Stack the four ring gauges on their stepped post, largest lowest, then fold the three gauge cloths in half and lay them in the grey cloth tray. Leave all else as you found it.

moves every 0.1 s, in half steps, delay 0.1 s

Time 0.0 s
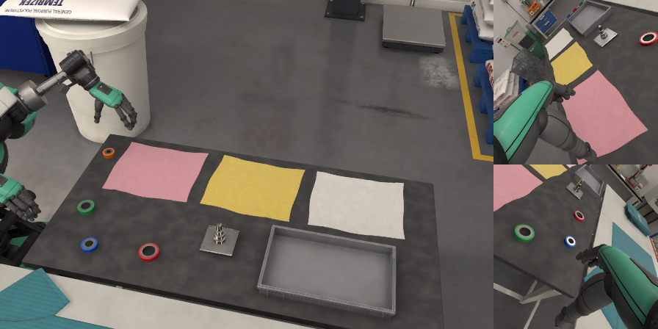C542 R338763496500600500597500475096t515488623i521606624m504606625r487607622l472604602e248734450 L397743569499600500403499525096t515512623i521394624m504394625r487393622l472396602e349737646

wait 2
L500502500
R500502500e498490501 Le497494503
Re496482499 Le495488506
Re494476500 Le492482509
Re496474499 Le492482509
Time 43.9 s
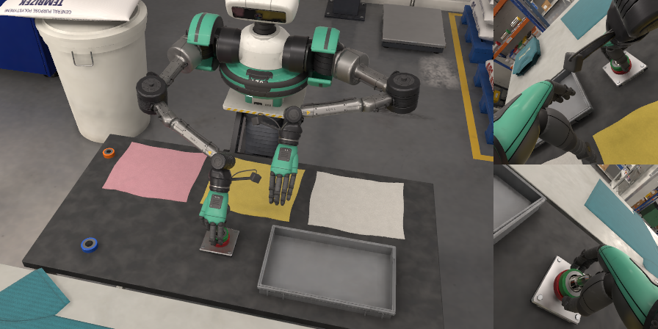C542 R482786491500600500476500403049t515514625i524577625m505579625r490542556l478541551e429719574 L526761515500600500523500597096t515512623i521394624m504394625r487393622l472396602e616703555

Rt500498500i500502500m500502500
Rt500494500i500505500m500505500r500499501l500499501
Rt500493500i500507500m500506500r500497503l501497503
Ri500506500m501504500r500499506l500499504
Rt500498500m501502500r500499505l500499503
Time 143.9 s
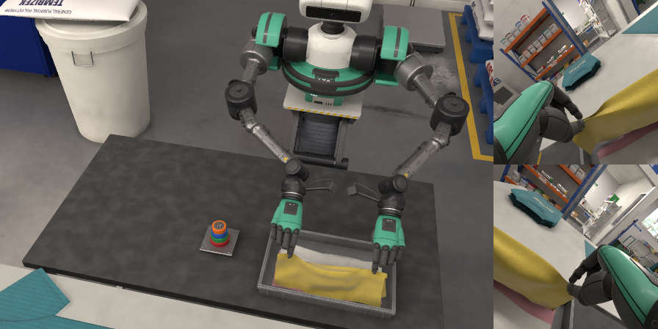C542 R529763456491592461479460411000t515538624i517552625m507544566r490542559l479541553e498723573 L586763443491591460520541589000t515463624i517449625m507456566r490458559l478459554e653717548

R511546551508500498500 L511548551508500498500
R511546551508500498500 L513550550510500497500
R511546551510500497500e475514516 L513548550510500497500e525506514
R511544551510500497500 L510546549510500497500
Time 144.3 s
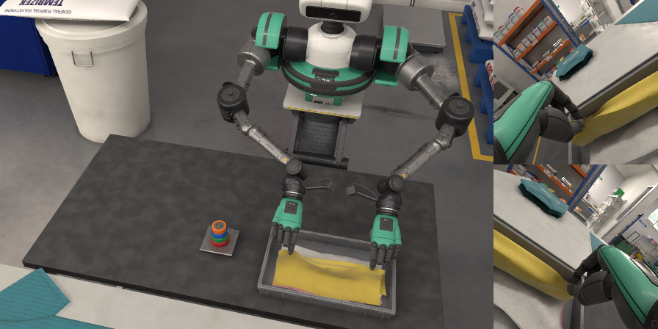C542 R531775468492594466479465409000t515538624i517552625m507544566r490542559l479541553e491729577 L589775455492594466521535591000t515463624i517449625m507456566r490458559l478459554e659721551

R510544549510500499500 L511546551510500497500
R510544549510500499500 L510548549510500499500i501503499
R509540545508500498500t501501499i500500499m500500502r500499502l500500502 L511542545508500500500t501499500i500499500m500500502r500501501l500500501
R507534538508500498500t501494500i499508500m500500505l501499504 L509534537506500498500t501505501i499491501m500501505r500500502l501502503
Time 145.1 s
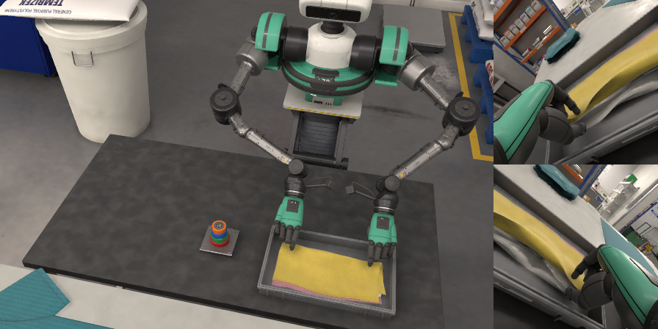C542 R535789484494597475478474406009t515530624i515564625m507544572r490540563l479540557e486734581 L593790470494597475521526594009t515471625i515436626m507456572r490460563l479462557e666724556

Rr500500502l500500502 Lr500500502
hold
Rr500501501 Lr500499501l500499501
Rl500499501
R500496500t500499500i500502500 L498496501t500502500i500498500
R500480500t500498500i500503500 L498476501t500503500i500497500
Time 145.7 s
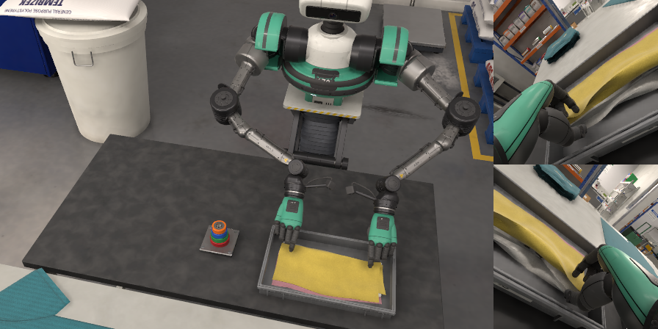C542 R535789483494597475478474406013t515527625i515567626m507544574r490540566l478539560e486734581 L593790470494597475521526594013t515473625i515434625m507456574r490460566l479461560e666724556

R499458504t500499500i500501500e489478497 L501454504t500502500i500498500
R502436520504500499500t500494500i500506500e477468500 L508432519504502499500t500506500i500494500
R504428541508500498500t500489500i500511500l501500500e470468505 L513422538508502498500t500511500i500489500
R505436567512500499500t500485500i500515500e464474513 L522430562512500497500t500515500i500486500e543458525
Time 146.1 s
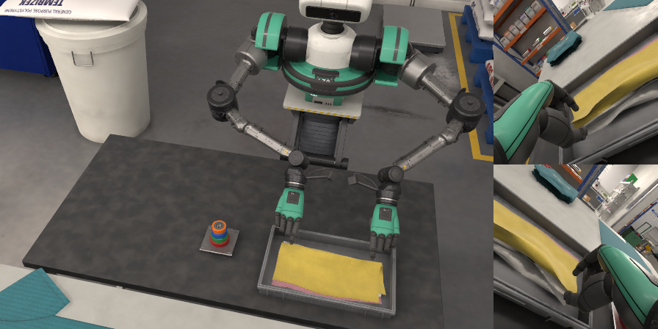C542 R535781485494597476478475406017t515524625i515570626m507544574r490541566l478539560e484731581 L593782472494597476522525594018t515476625i515430625m507456574r490460566l479461560e668721557

R506450586516500497500e462480519 L530448583517500495500i500490500e547462534
R507462596520500496500e462482521 L535460592519500494500
R508464598520500496500 L536466594520500496500
R507466596520500496500 L533468590520500496500
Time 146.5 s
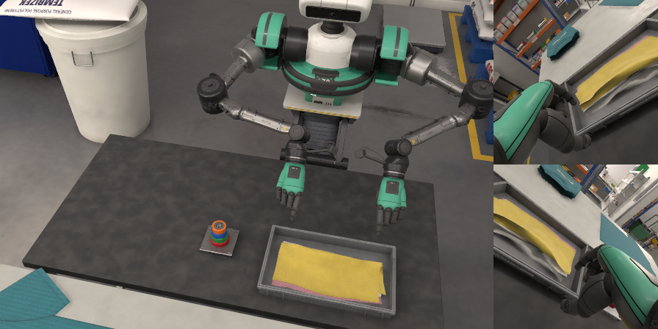C542 R537769504497599487478486404039t515510625i515584626m507544574r490541566l479539560e476726585 L600769490497599487522514597039t515491625i515416626m507456574r490460566l479461560e678713564

R508468591520500496500 L531468585519500494500
R505476574518500497500 L525476570517500495500
R505482553512500499500 L518482549512502497500
R502492527508500500500 L509490524
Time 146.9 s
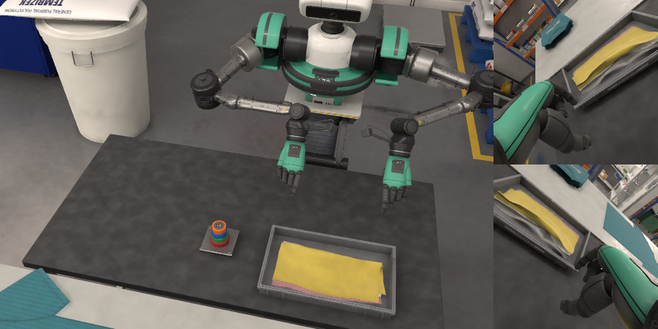C542 R539763521500600498478498403040t515509625i515584626m507544574r490541566l479539560e471724589 L606763506500600498522502598040t515491625i515416626m507456574r490460566l479461560e686710572

R500496508e498490499 L503498510504500499500
L501502502
R500500500
hold
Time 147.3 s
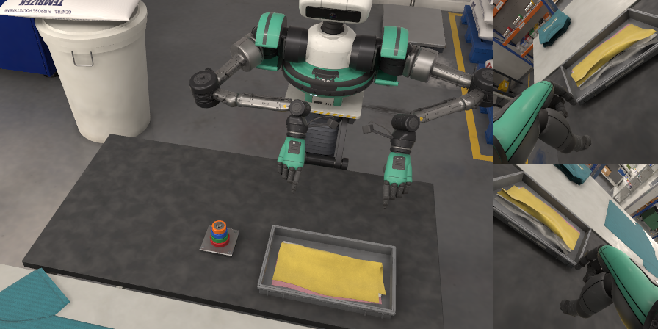C542 R539762523500600500478500403040t515509625i515584626m507544574r490541566l479539560e470723589 L606763508500600500522500597040t515491625i515416626m507456574r490460566l479461560e687710574

hold
hold
hold
hold
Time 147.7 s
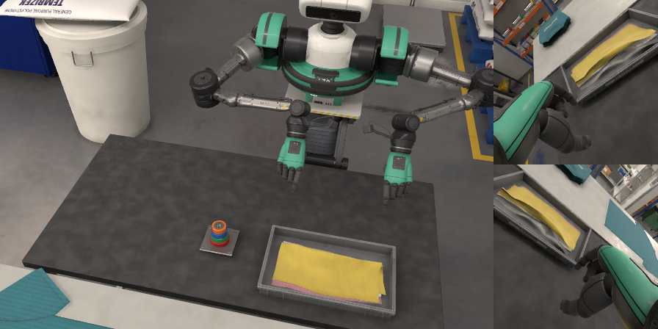C542 R539762523500600500478500403040t515509625i515584626m507544574r490541566l479539560e470723589 L606762508500600500522500597040t515491625i515416626m507456574r490460566l479461560e687710574

hold
hold
hold
hold
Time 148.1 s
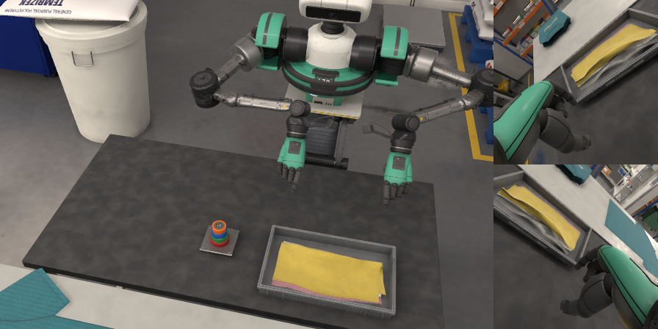C542 R539762523500600500478500403040t515509625i515584626m507544574r490541566l479539560e470723589 L606763508500600500522500597040t515491625i515416626m507456574r490460566l479461560e687710574

done
